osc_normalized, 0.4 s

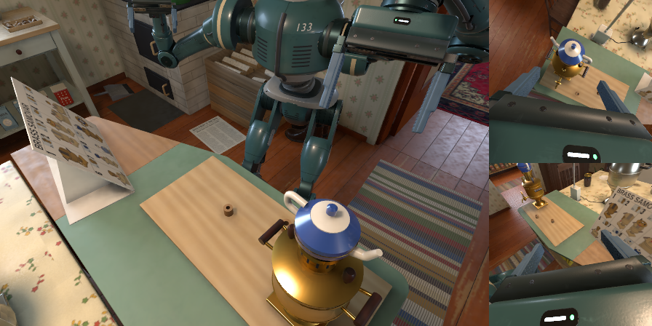R 286 -346 362, 72 52 -46, 63 -77 13, 110. L 574 310 441, 58 -2 -81, -3 -100 0, 110. Base. Camera 930 323 672, -60 -36 -71, -47 88 -4

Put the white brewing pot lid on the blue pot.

done
